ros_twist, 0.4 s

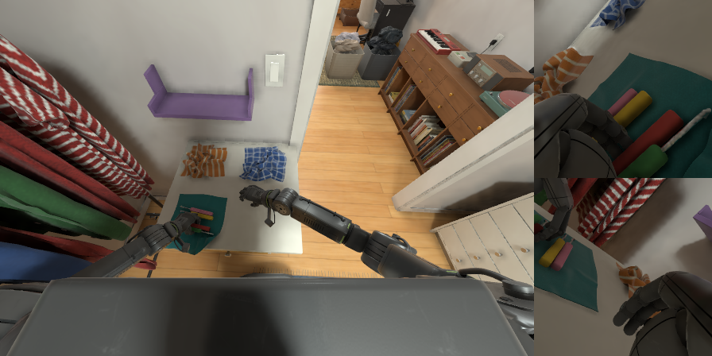R 434 88 887, 16 30 -94, 44 83 34, 30, tips 13 18 105, 18 61 105, 3 61 105, -11 61 103, -23 62 91. L 345 299 836, 0 0 -100, -96 27 0, 26, tips 13 -19 105, 18 -58 105, 3 -58 105, -11 -57 102, -24 -55 92. Base. Head 0 57. Camera 130 18 1548, 54 -1 -84, 0 -100 1

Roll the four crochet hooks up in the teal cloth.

right_twist: {linear: {x: 0.000, y: 0.000, z: 0.000}, angular: {x: 0.00, y: 0.00, z: 0.00}}
right_gripper: {position: 0.031}
right_thumb: {thumb_x: 0.000, thumb_y: 0.000, thumb_z: 0.000}
right_index: {index_x: 0.000, index_y: 0.000, index_z: 0.000}
right_middle: {middle_x: 0.000, middle_y: 0.000, middle_z: 0.000}
right_ring: {ring_x: 0.000, ring_y: 0.000, ring_z: 0.000}
right_little: {little_x: 0.000, little_y: 0.000, little_z: 0.000}
left_twist: {linear: {x: 0.005, y: -0.005, z: 0.002}, angular: {x: 0.00, y: 0.00, z: 0.23}}
left_gripper: {position: 0.011}
left_thumb: {thumb_x: 0.000, thumb_y: 0.000, thumb_z: 0.000}
left_index: {index_x: 0.000, index_y: 0.000, index_z: 0.000}
left_middle: {middle_x: 0.000, middle_y: 0.000, middle_z: 0.000}
left_ring: {ring_x: 0.000, ring_y: 0.000, ring_z: 0.000}
left_little: {little_x: 0.000, little_y: 0.000, little_z: 0.000}
cmd_vel: {linear: {x: 0.000, y: 0.000}, angular: {z: 0.000}}
head: {pan: 0.00, tilt: 0.00}
